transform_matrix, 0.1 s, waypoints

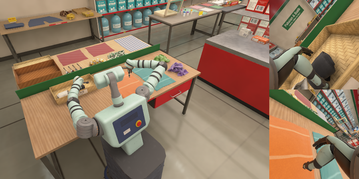R 536 -435 902, 0 0 -100, 70 -72 0, 59, tips 13 3 104, 18 75 106, 3 75 106. L 797 -3 811, 20 -4 -98, -96 19 -20, 81, tips 13 16 100, 18 -94 101, 3 -94 102. Base. Camera -509 396 1814, 58 -50 -64, -65 -76 0
right matrix: 0.718 0.696 -0.002 0.536 0.696 -0.718 -0.002 -0.435 -0.003 0.001 -1.000 0.902; gripper: 0.059; thumb: 0.013 0.003 0.104; index: 0.018 0.075 0.106; middle: 0.003 0.075 0.106
left matrix: -0.196 -0.960 0.200 0.797 -0.981 0.193 -0.036 -0.003 -0.004 -0.203 -0.979 0.811; gripper: 0.081; thumb: 0.013 0.016 0.100; index: 0.018 -0.094 0.101; middle: 0.003 -0.094 0.102
base: 0.000 0.000 0.000

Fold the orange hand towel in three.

right matrix: 0.718 0.696 -0.002 0.535 0.696 -0.718 -0.003 -0.435 -0.004 0.001 -1.000 0.903; gripper: 0.060; index: 0.018 0.076 0.106
left matrix: -0.204 -0.962 0.183 0.792 -0.979 0.200 -0.039 0.003 0.001 -0.187 -0.982 0.850; thumb: 0.012 0.016 0.101; index: 0.018 -0.094 0.102
